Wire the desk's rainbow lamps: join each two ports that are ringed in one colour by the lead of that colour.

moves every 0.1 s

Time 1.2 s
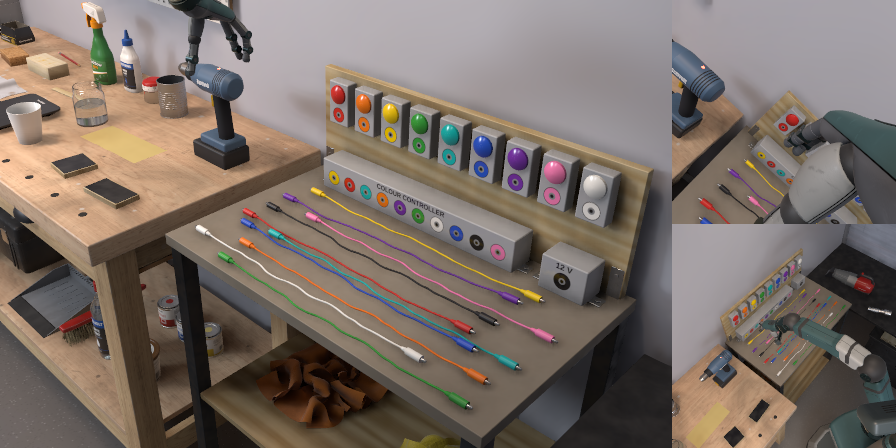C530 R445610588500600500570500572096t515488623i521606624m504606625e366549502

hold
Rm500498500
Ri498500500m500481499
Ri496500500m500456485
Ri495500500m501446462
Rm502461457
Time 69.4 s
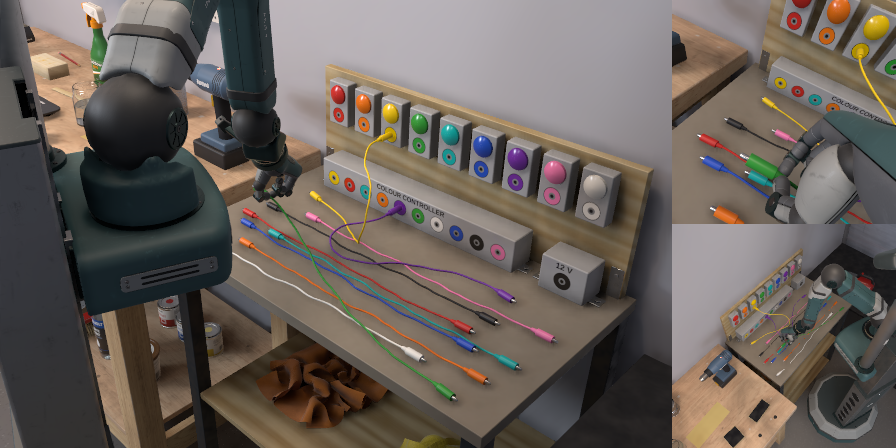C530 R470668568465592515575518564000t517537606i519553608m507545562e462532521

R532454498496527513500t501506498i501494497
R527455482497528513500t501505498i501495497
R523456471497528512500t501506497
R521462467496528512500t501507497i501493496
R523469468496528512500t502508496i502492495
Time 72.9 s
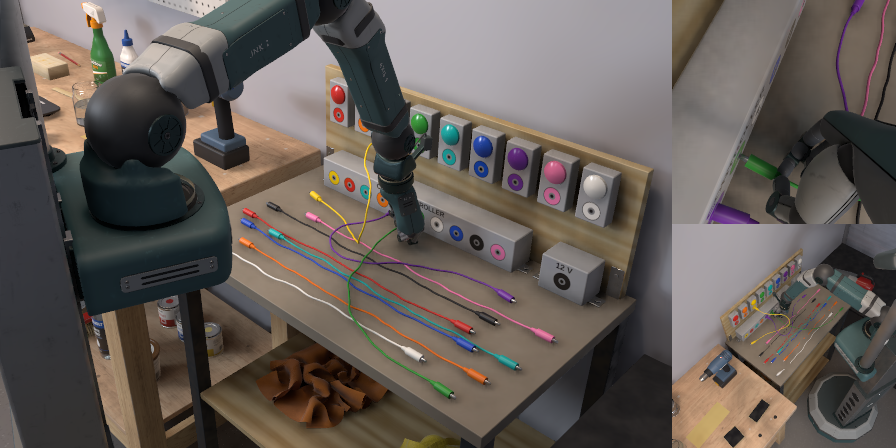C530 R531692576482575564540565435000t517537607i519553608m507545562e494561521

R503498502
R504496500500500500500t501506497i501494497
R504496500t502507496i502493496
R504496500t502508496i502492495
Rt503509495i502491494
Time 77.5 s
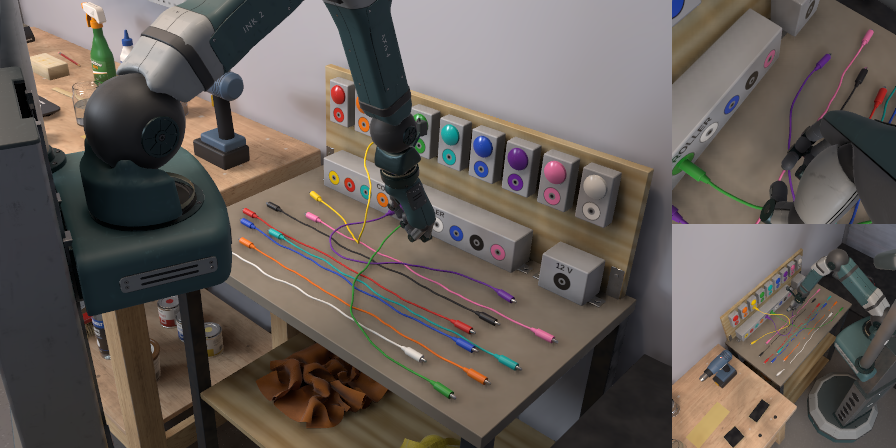C530 R531677552475577559564559450008t518531606i518563608m507544575e495541508

R505500448497471486500
R505500448496471485500
R504501448494471484500
R504501449493472483500
R503500449491473483500
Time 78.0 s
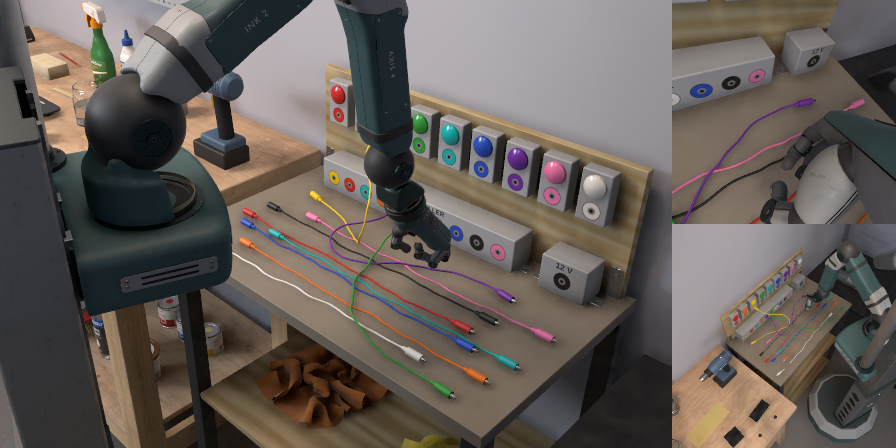C530 R533677525473589537593533487008t518531606i518563608m507544575e501537496

R502500448489473483500
R502501448487473483500
R502501449485474483500
R502501449484475483500
R502501449482476483500
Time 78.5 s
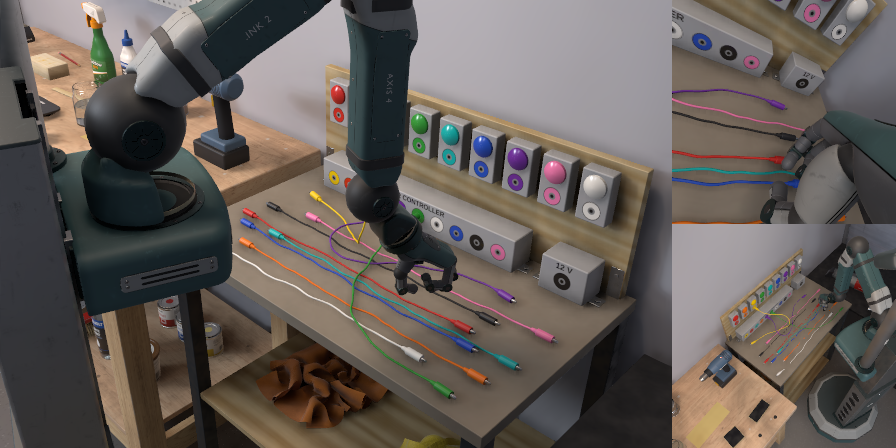C530 R535678498493600505596506527008t518531606i518563608m507544575e507536483

R502502448480477483500
R501502448478477483500
R501504449476479484500
R502511453477482486500
R502519459479486489500
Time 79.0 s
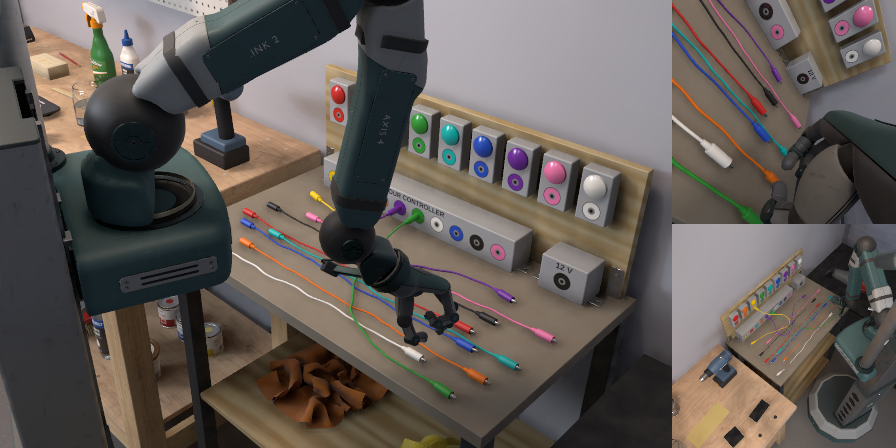C530 R537681472524592470580498559008t518531606i518563608m507544575e515542471

R503527472486492493500
R503529485
R502520495
R501508499
hold
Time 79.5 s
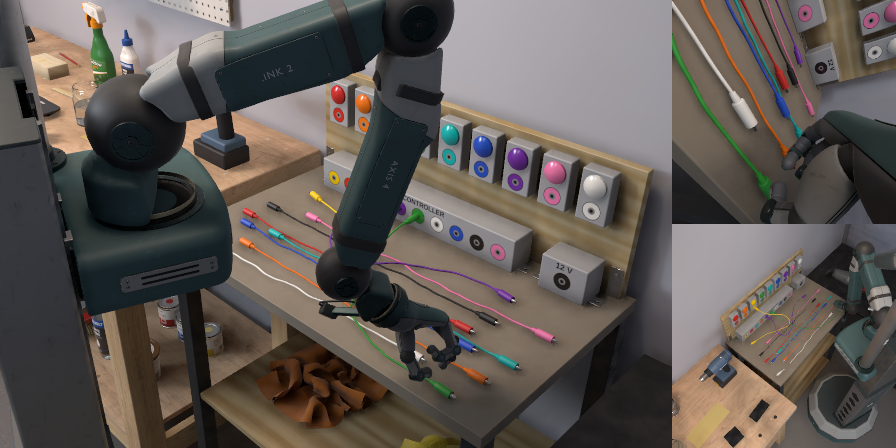C530 R538690466530588464578500563008t518531606i518563608m507544575e522555467

hold
R500506500
R500513500
R500517499
R500516499
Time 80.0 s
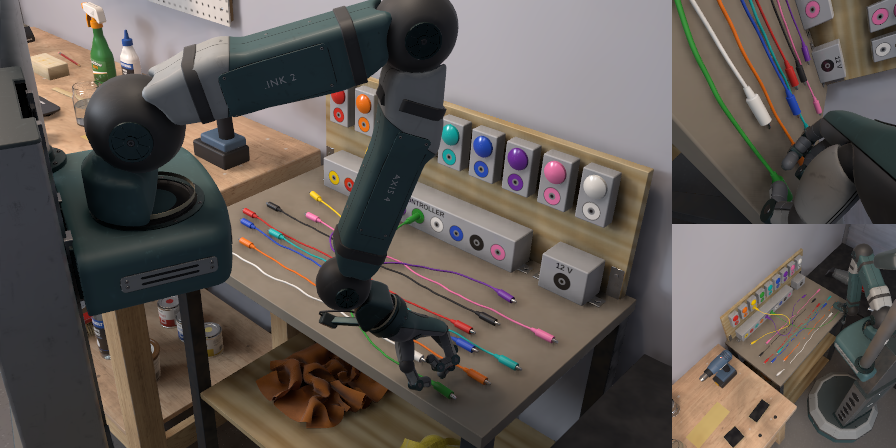C530 R538695466529588464578500563008t518531606i518563608m507544575e523560467

R500510500
hold
hold
hold
Rt500505500i500495500
hold
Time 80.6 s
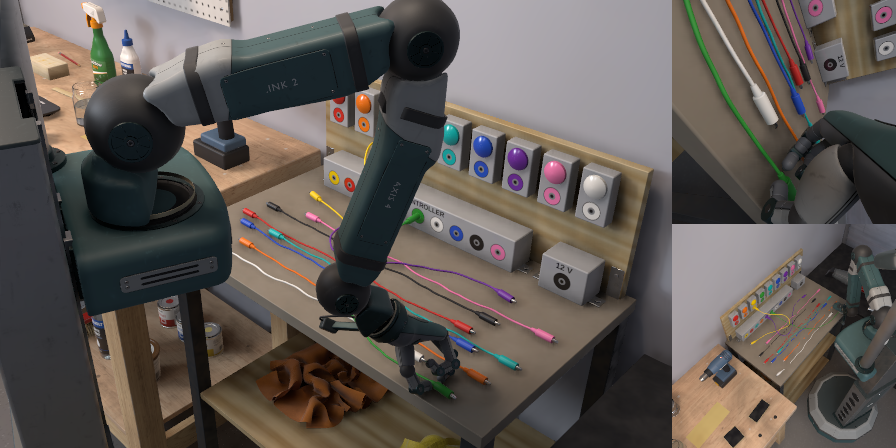C530 R538696466530588464578500563004t517533606i518561608m507544575e524563467

hold
Ri500496500
Rt500501500i500496501
Rt500497500i500496501
Rt500496500i500496500
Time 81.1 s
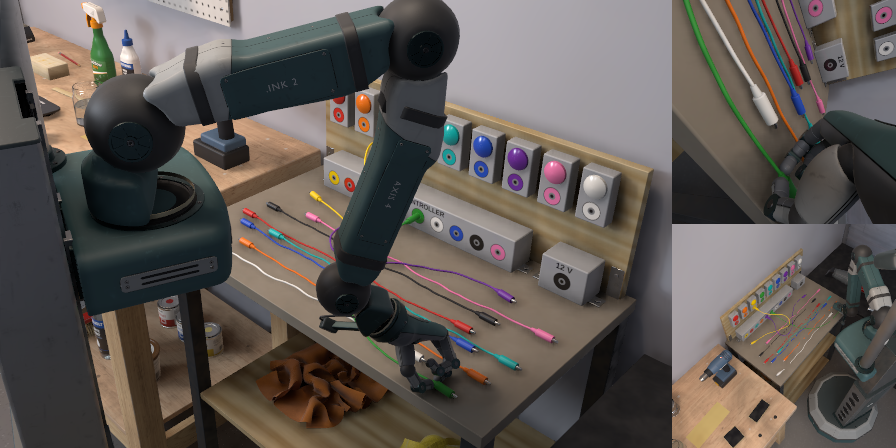C530 R538696466530588464578500563000t517534606i519555608m507544575e524562467

Ri500495500
Rt500501500i500499500
Rt501506498i501497498m500500497
Rt501510496i501494496
Rt501510495i501493495m500500497
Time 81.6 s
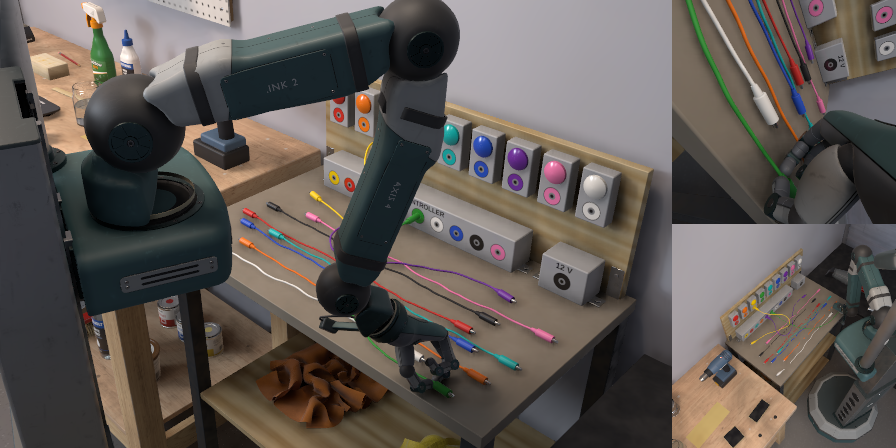C530 R538697466530588464578500563000t518536605i519553607m507544572e524563467

R499497499t501509496i502492496m500500497
R498489498m500500497
R498482497499500500500t501507498i501493497m500500497
R497480497t501504499i498496498m500500497
R498485498t501503499i497497498m500500497
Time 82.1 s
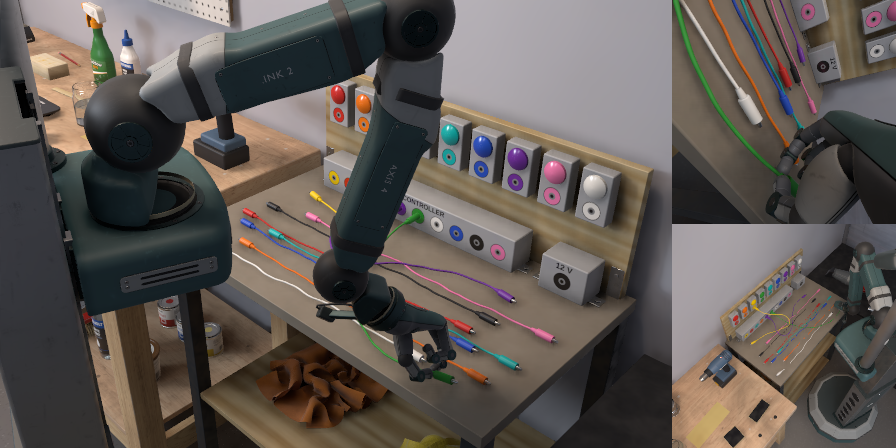C530 R537690465530588463578500563000t517537606i520553608m507544567e522557466

R500492499t501504499i499496498m500500497
R500498499m500500497
Rm500500497
hold
hold
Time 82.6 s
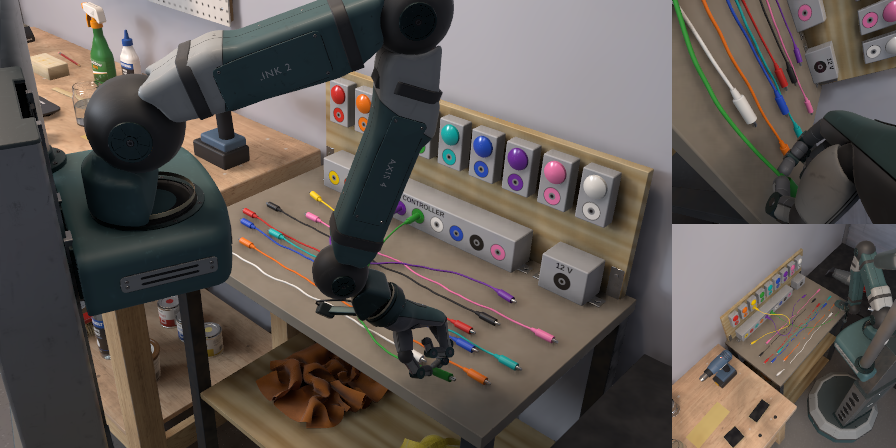C530 R537689465529588463578500563000t517537606i519553608m507544563e522554466

R510491510499496501500
R521481521497492502500
R531472531496489503500t501505498i501494497m500501500
R535469536495487504500t501504498i501495497
R537466540494485504500
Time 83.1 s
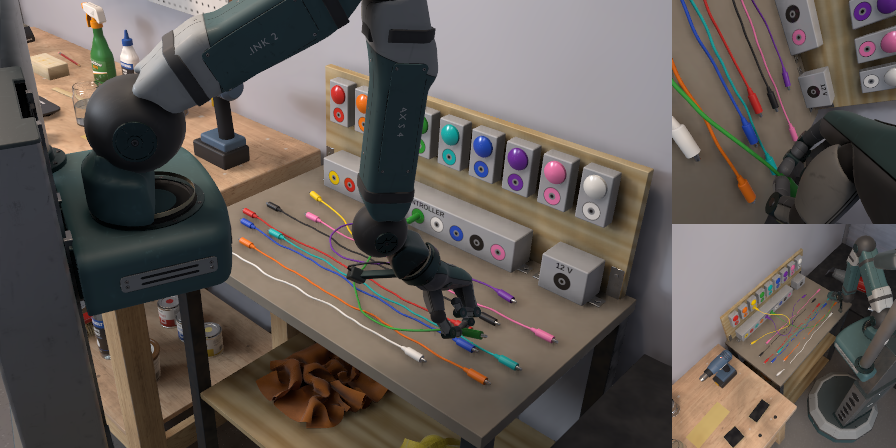C530 R550677478532587462566508575000t517537606i519553608m507545563e514541472

R534466543493484503500t501505498i501494497
R524468549493483503500i501495497
R512471554493481504500i501494497
R497476558492479504500i500495497
R484481559493479504500i500495497
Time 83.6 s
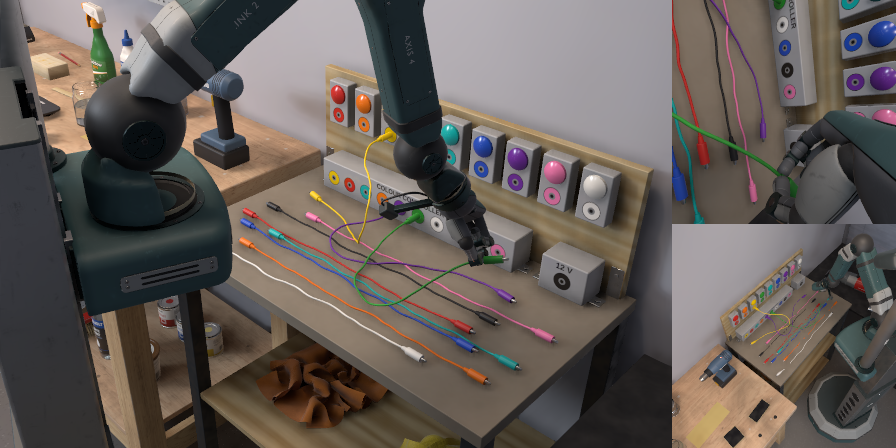C530 R557662504539584463537523590000t517537606i519553608m507545563e501528482

R476485559494479503500t501506497i501494496
R473486559494479503500t501507497i501493496
R473487559493479503500t502508496i502492495
R473486559493478503500t502509496i502491495
R472487559493478503500t502510495i502490494
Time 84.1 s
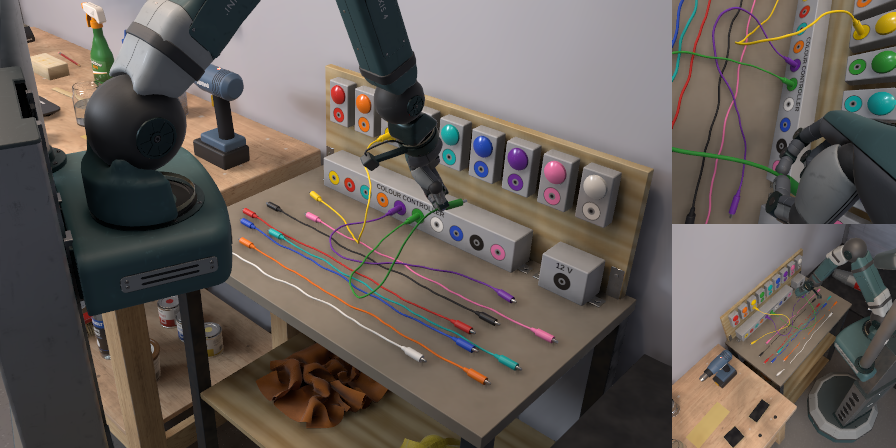C530 R545655533548582469500536593000t517538606i521552608m507545563e490524494

R472487559493479502500
R472486559493479502500t502510495i501490493
R472486559493479501500
R472486559493479501500
R474489557493479501500
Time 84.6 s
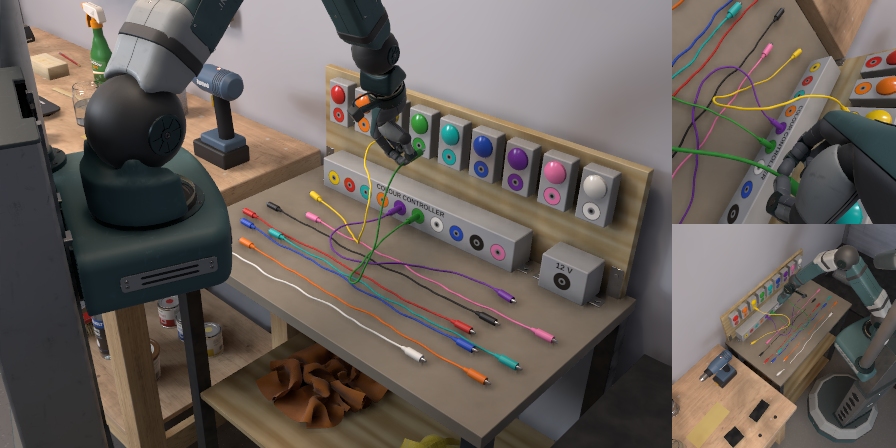C530 R532648563556580478465547581000t517538606i519553608m507545563e480525505

R481497554494481500500
R489507548495485500500
R501519537497491500500
R510526525
R514524517
